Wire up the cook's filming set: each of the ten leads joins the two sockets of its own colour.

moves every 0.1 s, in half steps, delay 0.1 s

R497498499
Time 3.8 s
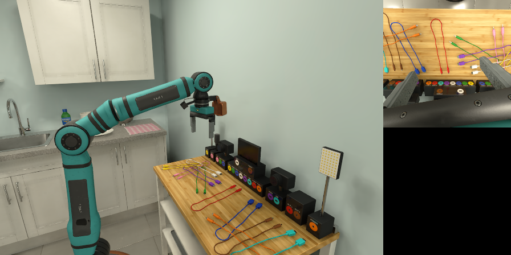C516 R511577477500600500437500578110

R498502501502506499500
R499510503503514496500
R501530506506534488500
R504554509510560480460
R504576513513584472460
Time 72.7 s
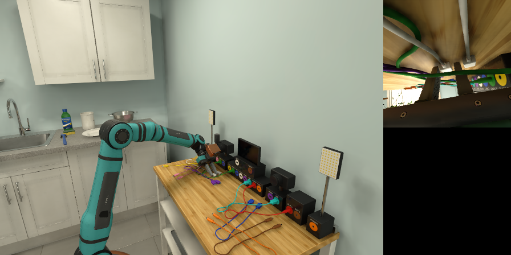C516 R530656530542565436584500555019

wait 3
R499476498
R499450498
R498414496
R498388496
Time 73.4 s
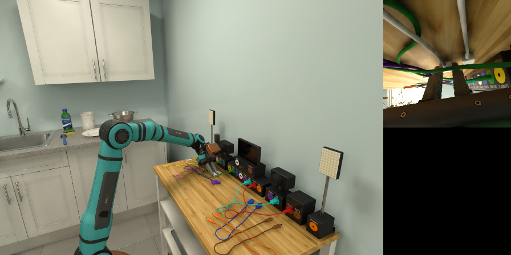C516 R531654530542565436584500555018

R497380488500498500500
R493380477502492499500
R485384450500484500500
R479382424500474500500
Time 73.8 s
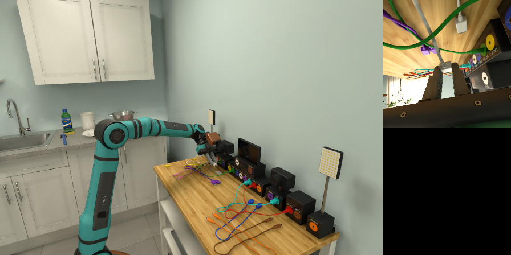C516 R530636529542565437583500556018

R472376405500468500500
R469374395501464497500
R467372391501464497500
R467372390499462498500
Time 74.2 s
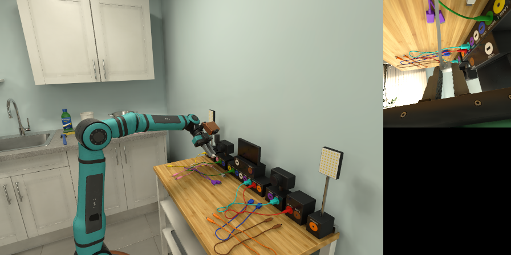C516 R526617516551566445573500568018

R468372389500462500500
R468370389500462500500
R468370389501464497500
R467370390501464497500
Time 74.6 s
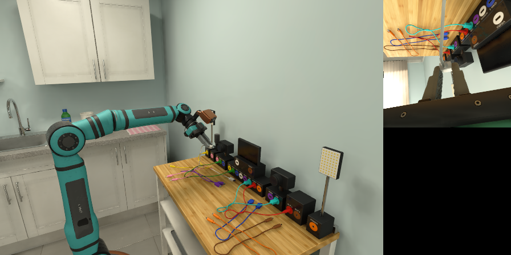C516 R521597498562566457557500582018

R466372392499462498500
R467372391499462498500
R467372391499462498500
R467372390499464498500
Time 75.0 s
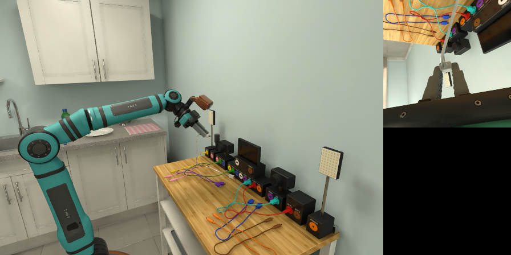C516 R515577481570565471539500592018

R467372390499462498500
R467374390499462498500
R470378392499464498500
R472382396499466498500
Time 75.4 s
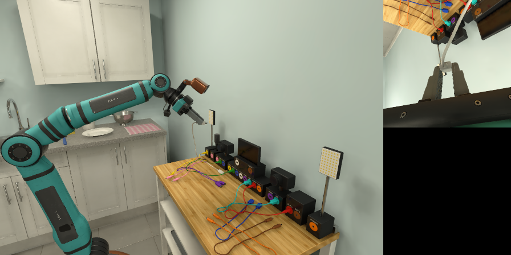C516 R510556463574565486519500598018

R474388401499466498500
R474392406499468498500
R475396408499468498500
R480400408499468498500
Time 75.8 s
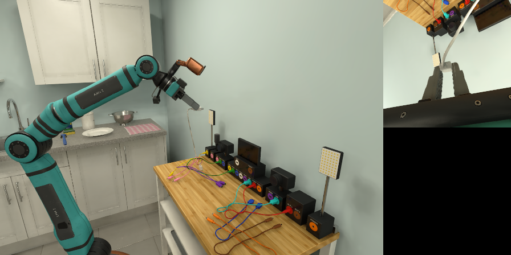C516 R506538447576565501499499600018

R482404407500468500500
R489412408500466500500
R498430419500464500500
R515476453499464498500
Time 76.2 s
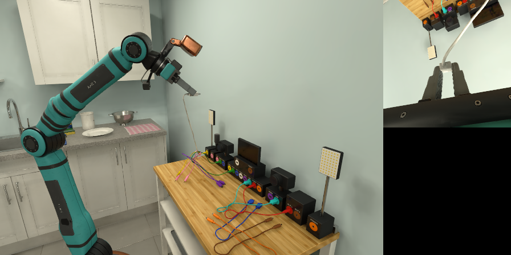C516 R502523433575565515481499598018

R531526491499464498500
R544572532500472500500
R548600559500478500500
R550616576
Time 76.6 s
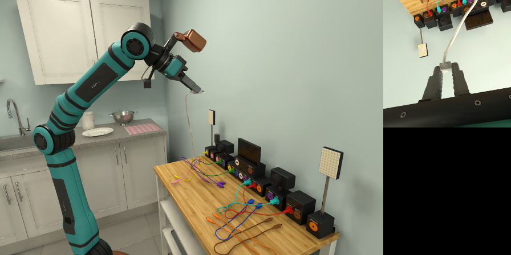C516 R507523428571564529463500593018

R549622583
R549624587
R548628590
R547628593
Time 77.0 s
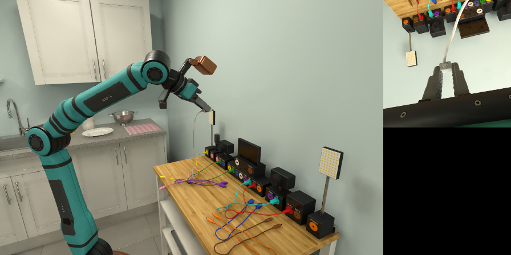C516 R516543440569564532458500591018

R547630593
R547630593
R548630595
R547630597
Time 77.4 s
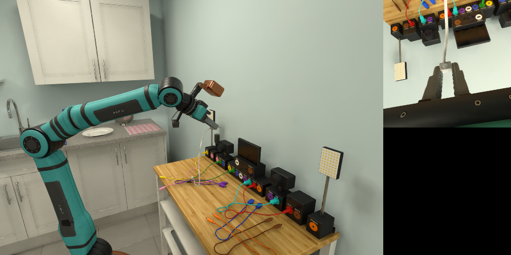C516 R524564455569565532458500591018

R547630597
R544630596
R546630595
R544630596
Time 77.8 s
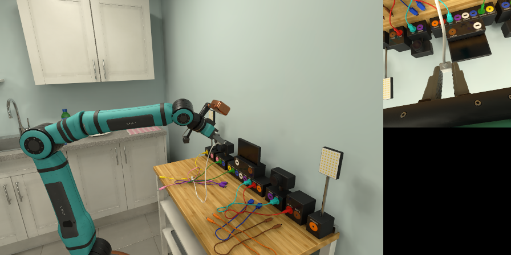C516 R533585470569565532458500591018

R547630597
R544630596
R547630597
R547632597
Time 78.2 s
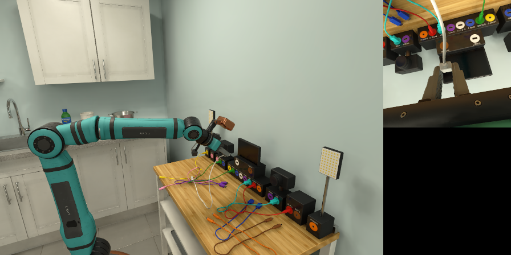C516 R541606486569565532458500591018

R548634595
R549636587
R549634574
R546620553
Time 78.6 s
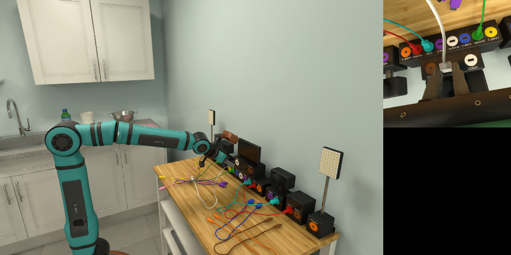C516 R550628501569565532458500591018

R537598535
R525566519
R514540511
hold
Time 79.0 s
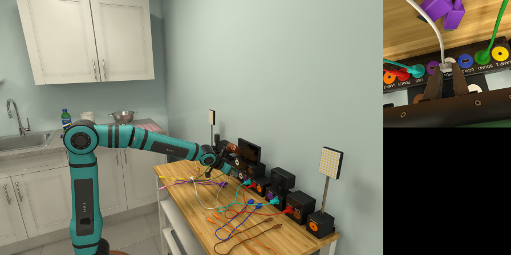C516 R557646508569565532458500591018

hold
R500500500
hold
hold
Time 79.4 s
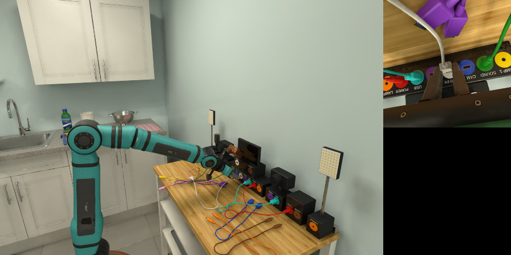C516 R558649509569565532458500591018

hold
R499496503
R503494505
R508494507
R513494509
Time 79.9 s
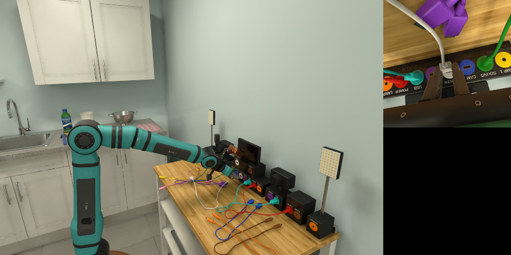C516 R559649509569565532458500591018

R516496510
R518498509
R518496509501500497500
R521496512
